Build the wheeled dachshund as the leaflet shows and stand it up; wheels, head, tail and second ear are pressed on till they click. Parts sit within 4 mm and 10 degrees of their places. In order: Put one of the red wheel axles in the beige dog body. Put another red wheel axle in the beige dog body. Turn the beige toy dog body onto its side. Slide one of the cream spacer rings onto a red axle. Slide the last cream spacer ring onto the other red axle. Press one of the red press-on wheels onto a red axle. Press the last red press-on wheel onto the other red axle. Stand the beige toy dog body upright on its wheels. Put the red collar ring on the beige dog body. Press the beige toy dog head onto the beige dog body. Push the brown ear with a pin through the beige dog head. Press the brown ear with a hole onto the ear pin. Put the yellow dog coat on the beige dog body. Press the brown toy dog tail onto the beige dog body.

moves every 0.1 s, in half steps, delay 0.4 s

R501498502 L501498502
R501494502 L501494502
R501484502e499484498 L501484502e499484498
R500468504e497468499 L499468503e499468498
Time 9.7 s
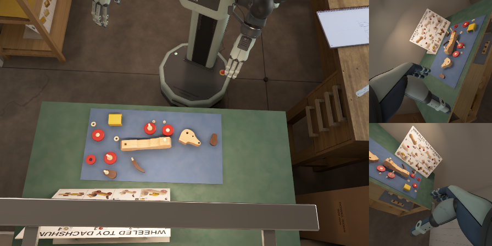C571 R450671398500600500462500408081t513490603i518589604m503589605r489590602e453633488 L551692368500600500539500592081t513510603i518411604m503411605r489410602e621642420

R500454504e499456498 L500454504e497456499
R500444504e505454497 L500446504e496454502
R501444502e507454496 L501446502e496454502
R501452502e503456496 L501452502e497456499
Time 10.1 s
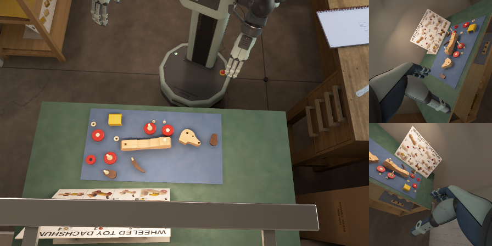C571 R450669398500600500462500408081t513490603i518589604m503589605r489590602e453632488 L551689368500600500539500592081t513510603i518411604m503411605r489410602e621641420

R501460502e499458498 L501458502e499458498
R501460502e499458498 L501458502e499458498
R499458503e499458498 L501458502e499458498
R499456503e499458498 L499456503e499456498
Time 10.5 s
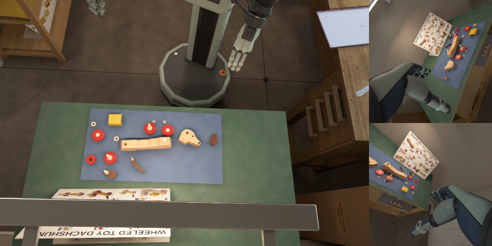C571 R450658398500600500462500408081t513490603i518589604m503589605r489590602e454622488 L551679368500600500539500592081t513510603i518411604m503411605r489410602e621631420

R502458504e499458498 L499458503e499456498
R502466504e495460498 L500466504e500460496
R501478502e493472499 L502478504e502472495
L501492502
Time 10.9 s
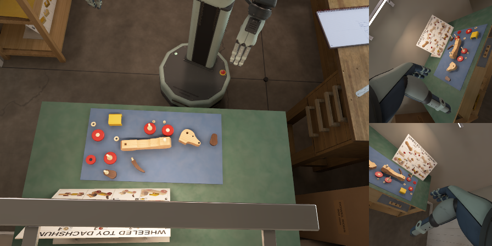C571 R450649398500600500462500408081t513490603i518589604m503589605r489590602e454613488 L551670368500600500539500592081t513510603i518411604m503411605r489410602e621622420

hold
hold
hold
hold
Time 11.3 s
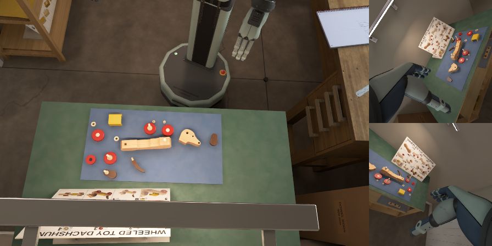C571 R450643398500600500462500408081t513490603i518589604m503589605r489590602e453605488 L551664368500600500539500592081t513510603i518411604m503411605r489410602e621614420

B502498502
B508493508
B517485517
B526476526
B534468534
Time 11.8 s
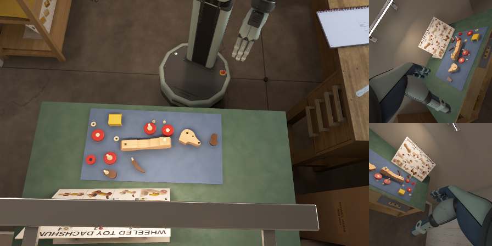C571 R450644398500600500462500408081t513490603i518589604m503589605r489590602e453605488 L551664368500600500539500592081t513510603i518411604m503411605r489410602e621614420

B541463541
B546459546
B549456549
B550456550
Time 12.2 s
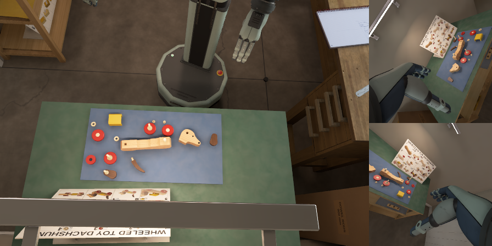C571 R448643391499600500466500406081t513490603i518589604m503589605r489590602e445605480 L550664366500600500535500594081t513510603i518411604m503411605r489410602e616614420

B551456551
B549458549
B545460545
B539465539
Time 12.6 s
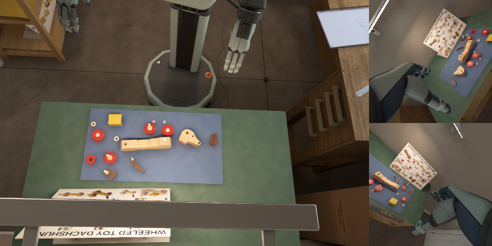C571 R437644368500600500478500402081t513490603i518589604m503589605r489590602e425605457 L542664356501600500522500597081t513510603i518411604m503411605r489410602e602614418

B532471532
B524478524
B515486516
hold
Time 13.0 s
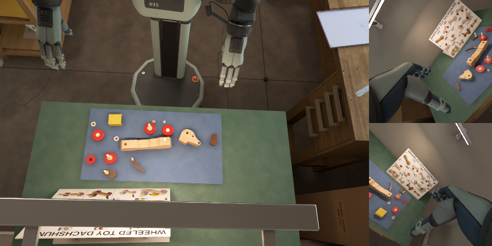C571 R431644341500600500492500400081t513490603i518589604m503589605r489590602e407605428 L536664344500600500508500600081t513510603i518411604m503411605r489410602e588614415

hold
hold
hold
hold
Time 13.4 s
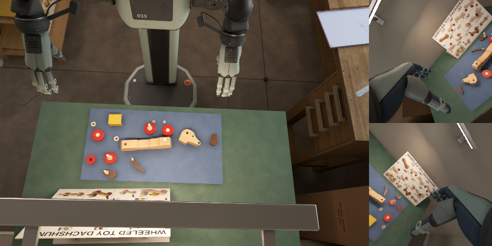C571 R429644327500600501500501400081t513490603i518589604m503589605r489590602e398605412 L534664338501600501501499600081t513510603i518411604m503411605r489410602e580614413

hold
E502508
E509531
E517558
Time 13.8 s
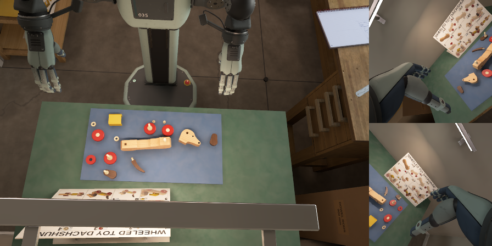C571 R430643328500600500500500400081t513490603i518589604m503589605r489590602e398605412 L535664339500600500500500600081t513510603i518411604m503411605r489410602e580614413

E522577
R500498504 L500498504 E521573
E514549
hold
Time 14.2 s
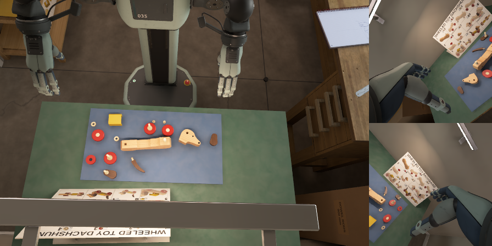C571 R430644327500600500500500400081t513490603i518589604m503589605r489590602e398605411 L534664338500600501500499600081t513510603i518411604m503411605r489410602e580614413

hold
hold
hold
hold
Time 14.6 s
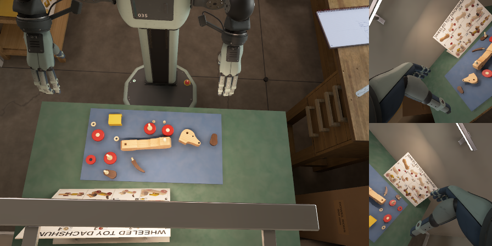C571 R430643327500600500500500400081t513490603i518589604m503589605r489590602e398605412 L535664338500600500501500600081t513510603i518411604m503411605r489410602e580614413

hold
hold
Rr500498500
Ri501500500m501500500r500479500
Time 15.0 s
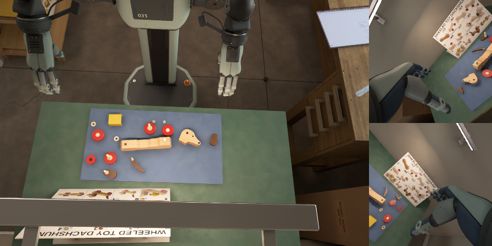C571 R430643327500600500500500400081t513490603i518589604m503589605r489590602e398605412 L535664338500600500500500600081t513510603i518411604m503411605r489410602e580614413

Ri502500500r501453487
Rm502500500r502449465
Rr502466454
Rr501489468
Rr501498485
Rr500500495
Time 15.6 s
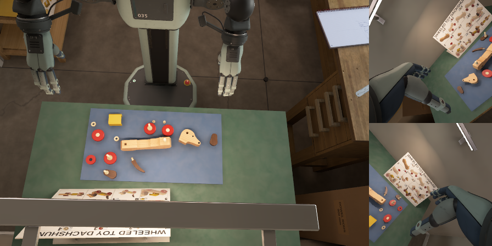C571 R430643327500600500500500400081t513490603i519589604m504589605r490568602e398605412 L535664338500600500500500600081t513510603i518411604m503411605r489410602e580614413

R500502502t500502501i500495501m500498500
R502516498500496500500t500505501i500492501m500494500e488510484
R504534492500492500500t500508501m500491500e474522472
R504554484500488500500t500507501i500495500m500490500e464532458
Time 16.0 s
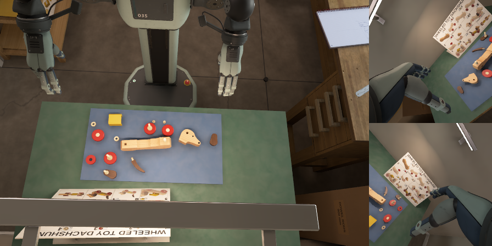C571 R430643327500600500500500400081t513489603i520589604m505589605r491534558e398605412 L535664338500600500500500600081t513510603i518411604m503411605r489410602e580614413

R506568480500486500500t500506500i500495500m500495500e462536458
R508576478500482500500t500505500m500496500
R510578478500480500500t500502500i501500500m500499500
R510578478500478500500t500508501i500496501m500494500r500500499
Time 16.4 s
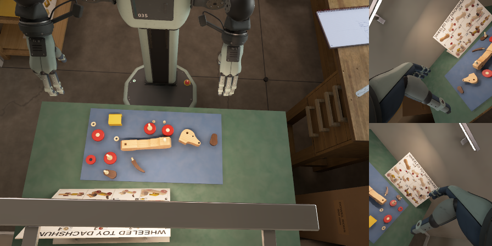C571 R431647326500600500503500400076t513494604i520582605m505584605r491534555e396607409 L535664339500600500500500600081t513510603i518411604m503411605r489410602e580614413

R510578478500478500500t500501500i500499500m500499500r500499500
R510578476500476498500t500507500i500496500m500497500r500500499
R510580476500476498500t500512500i500494500m500495500r500500498
R508580476498476500500t500498500i500501500m500501500r500500501
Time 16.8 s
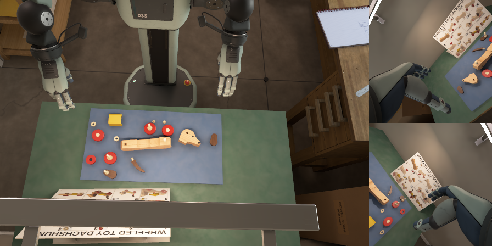C571 R432662321500600500515501401064t513501605i520577605m505578605r491534555e389614401 L535664338500600500501500600081t513510603i518411604m503411605r489410602e580614413

R508578478498476500500r500500501
R510576478500474500500
R510578478500474500500
R510578476498476500500
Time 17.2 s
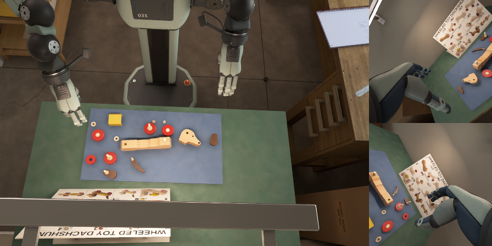C571 R434679316500600501531501405054t513508605i520574606m505574605r491534554e385621394 L535664338500600500500500600081t513510603i518411604m503411605r489410602e580614413

R510580476500476500500
R508578476500476500500
R510578478500476498500
R510578478498476498500
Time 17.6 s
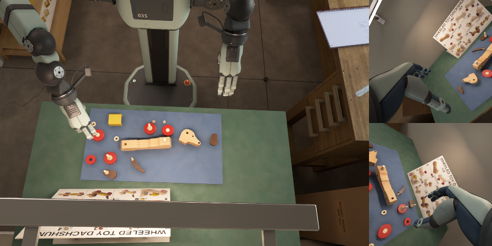C571 R436695311500600501548501412061t513503605i520576606m505576605r491534555e384629387 L535664338500600500500500600081t513510603i518411604m503411605r489410602e580614413

R510578476498478500500
R510576476500480500500
R508576478500480500500
R508570480500482500500
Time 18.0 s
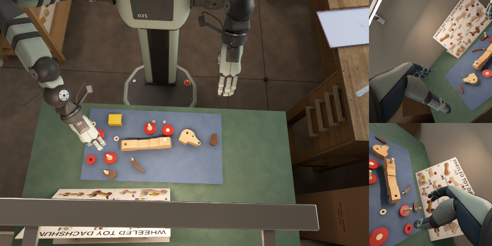C571 R438712305500600501563501422061t513502605i520576606m505576605r491534555e386637378 L535664338500600500500500600081t513510603i518411604m503411605r489410602e580614413

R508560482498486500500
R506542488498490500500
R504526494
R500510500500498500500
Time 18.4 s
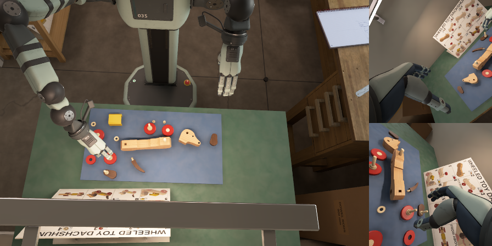C571 R440728300500600501574501433061t513502605i520576606m505576605r491534555e390646370 L535664338500600500500500600081t513510603i518411604m503411605r489410602e580614413

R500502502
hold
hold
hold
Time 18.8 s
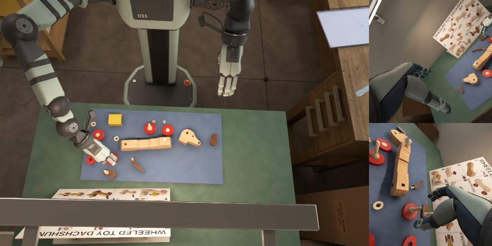C571 R442738296500600500579500439061t513502605i520576606m505576605r491534555e394653365 L535664338500600500500500600081t513510603i518411604m503411605r489410602e580614413

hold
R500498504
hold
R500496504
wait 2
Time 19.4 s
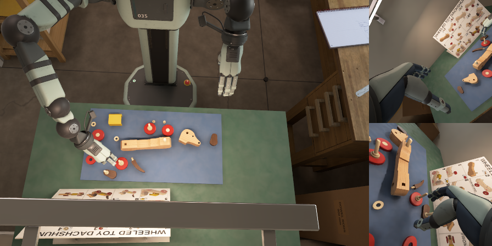C571 R442739296500600501579501439061t513502605i520576606m505576605r491534555e394654365 L535664338500600500500500600081t513510603i518411604m503411605r489410602e580614413

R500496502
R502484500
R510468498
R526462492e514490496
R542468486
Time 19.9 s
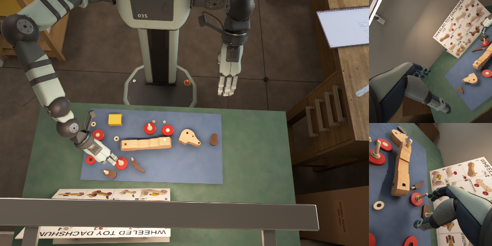C571 R442738297500600501579501439061t513502605i520576606m505576605r491534555e394653365 L535664338500600500500500600081t513510603i518411604m503411605r489410602e580614413

R546494482500500498500
R542520484
R526532490
R514528496
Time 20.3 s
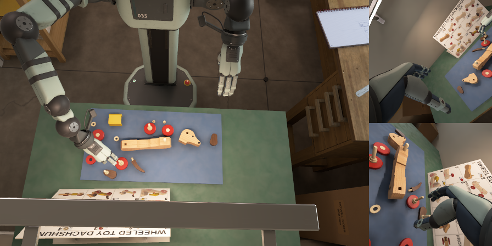C571 R444733296500600500579500439061t513502605i520576606m505576605r491534555e395651365 L535664338500600500500500600081t513510603i518411604m503411605r489410602e580614413

R504516502
R500506504
hold
hold
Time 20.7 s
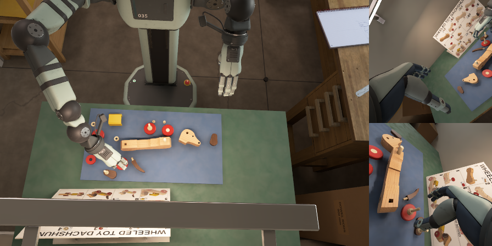C571 R452736292501600501579500439061t513502605i520576606m505576605r491534555e402654361 L535664338500600500500500600081t513510603i518411604m503411605r489410602e580614413

R500514502
R500530502
R498542502
R498544502
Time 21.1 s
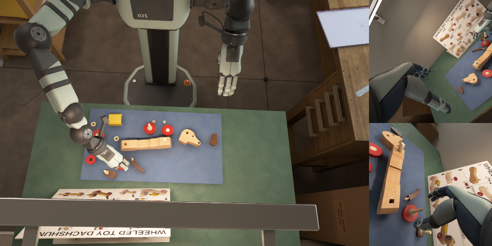C571 R453738292501600501579500439061t513502605i520576606m505576605r491534555e402656361 L535664339500600500501500600081t513510603i518411604m503411605r489410602e580614413

R500544504
R500542504
R498538502
R498532502
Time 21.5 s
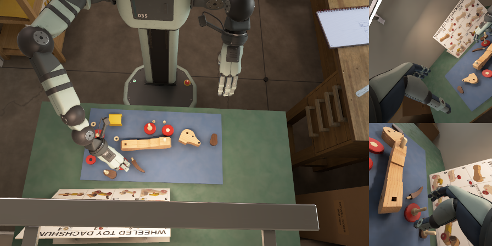C571 R453743292501600501579500439061t513502605i520576606m505576605r491534555e403659360 L535664338500600500500500600081t513510603i518411604m503411605r489410602e580614413

R500518502
hold
hold
hold
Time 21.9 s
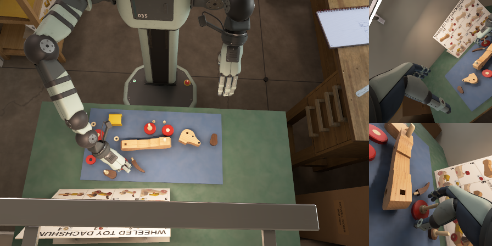C571 R453753292501600501579500439061t513502605i520576606m505576605r491534555e405665358 L535664338500600500500500600081t513510603i518411604m503411605r489410602e580614413

R498500502
R498502502
R500504502
R500506502
R500506502
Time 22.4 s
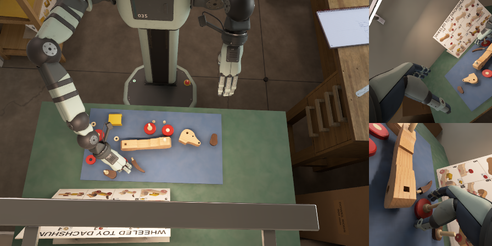C571 R453755292501600501579500439061t513502605i520576606m505576605r491534555e405667358 L535664338500600500500500600081t513510603i518411604m503411605r489410602e580614413

R498504502
R500504502
R498506504
R500498502
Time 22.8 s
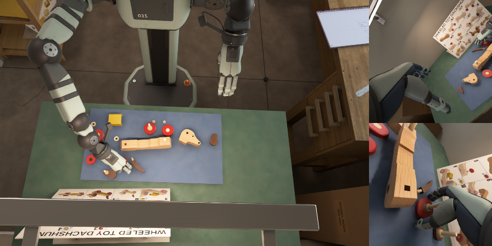C571 R453756292501600501579500439061t513502605i520576606m505576605r491534555e405668358 L535664338500600500500500600081t513510603i518411604m503411605r489410602e580614413

hold
Rm500501501
Rm500501500
R498500504m500501500
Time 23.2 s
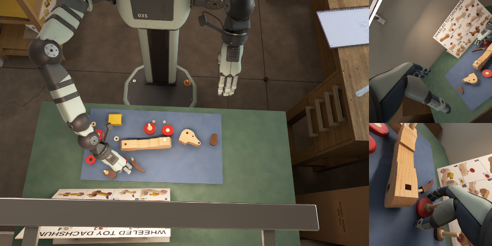C571 R453757292501600500579499439061t513502605i520576606m505576605r491534555e406668358 L535664339500600500500500600081t513510603i518411604m503411605r489410602e580614413

hold
hold
R498498504500500502500
hold
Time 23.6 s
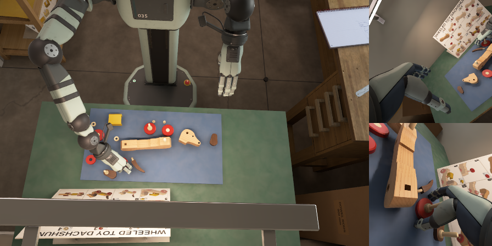C571 R453757292501600500579500439061t513502605i520576606m505576605r491534555e406668358 L535664338500600500500500600081t513510603i518411604m503411605r489410602e580614413

hold
hold
Rt500501499i500499499m500497500
Rt500503499i500497499m500495500
Rt500503500i500496500m500495500
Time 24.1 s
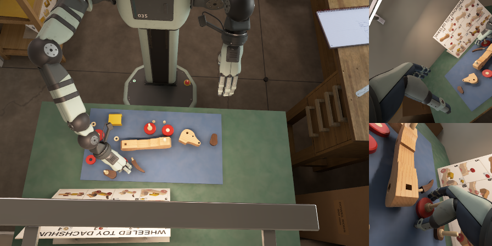C571 R453757292500600500579500439062t513502605i520576606m505577605r491534555e406668358 L535664338500600500500500600081t513510603i518411604m503411605r489410602e580614413

Rt500506500i500494500m500495500
Rt500506500i500494500m500495500
Ri500495500m500495500
Rt500505500i500495500m500495500
Rt499500500i500500501m500495500
Rt500502500i500499500m500499500
